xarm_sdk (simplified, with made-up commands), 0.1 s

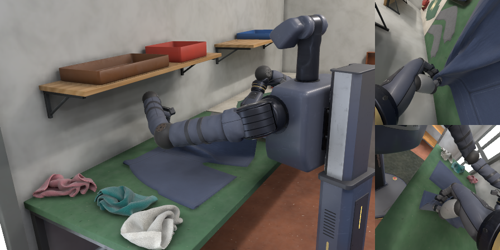R 349 -78 151, 0 0 -100, -23 97 1, 0, tips 17 44 122, 22 58 126, 5 57 125, -13 51 122, -28 53 109. L 717 154 87, 26 5 -96, -38 92 -6, 0, tips 20 -49 119, 20 -64 125, 5 -58 124, -12 -56 122, -27 -57 109. Base. Camera -634 1005 647, 76 -56 -32, -61 -79 -5
right.set_servo_cartesian([349.3, -77.7, 151.0, 179.7, 0.0, -166.6])
right.set_gripper_position(0)
right.move_thumb(17.2, 43.8, 122.1)
right.move_index(22.2, 58.4, 125.8)
right.move_middle(5.1, 57.2, 125.5)
right.move_ring(-13.1, 51.0, 122.3)
right.move_little(-27.9, 52.9, 109.5)
left.set_servo_cartesian([717.1, 154.4, 87.2, -176.5, 15.1, -156.8])
left.set_gripper_position(0)
left.move_thumb(20.1, -49.1, 119.2)
left.move_index(19.9, -64.3, 125.5)
left.move_middle(4.9, -58.2, 124.4)
left.move_ring(-12.3, -55.7, 121.7)
left.move_little(-27.4, -57.3, 109.0)
base.move(0.0, 0.0, 0.0)

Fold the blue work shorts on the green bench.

right.set_servo_cartesian([342.4, -52.5, 166.0, 179.8, 0.0, -165.5])
right.move_thumb(21.1, 79.2, 99.8)
right.move_index(19.1, 32.6, 113.5)
right.move_middle(5.1, 44.0, 119.2)
right.move_ring(-13.0, 50.3, 122.0)
right.move_little(-27.8, 52.9, 109.5)
left.set_servo_cartesian([712.5, 170.9, 90.1, -176.6, 15.0, -156.8])
left.move_thumb(21.1, -75.9, 101.7)
left.move_index(19.8, -37.3, 114.4)
left.move_middle(4.9, -48.1, 119.5)
left.move_ring(-12.4, -55.9, 121.7)
left.move_little(-27.3, -58.1, 109.1)
